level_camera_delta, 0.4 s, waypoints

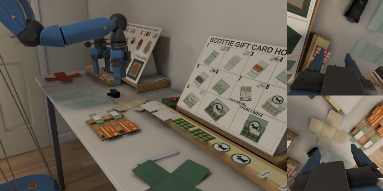R -101 319 1069, 0 100 0, -13 0 -99, 94. L -219 361 1337, -1 100 1, -67 0 -75, 64. Base. Camera 452, 0 35 94, 100 1 0

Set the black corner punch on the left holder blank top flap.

R501500501 L577536377499534500500 B500500500
